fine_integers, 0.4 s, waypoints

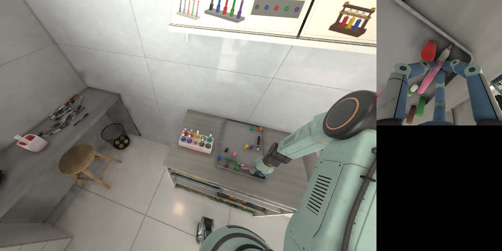R 396 -82 19, 0 0 -100, -100 -6 0, 13, tips 0 -18 146, 10 8 144, -10 8 145. Base. Camera 41 233 787, 58 19 -79, 31 -95 0
39592,-8225,1911,22898,-21474,24,1333,0,-1762,14597,1047,810,14426,-1017,832,14452,0,0,0

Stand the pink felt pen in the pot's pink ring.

39639,-7805,2709,23029,-21402,35,0,0,-145,13758,-481,-364,13354,487,-307,13341,-19,-16,-2
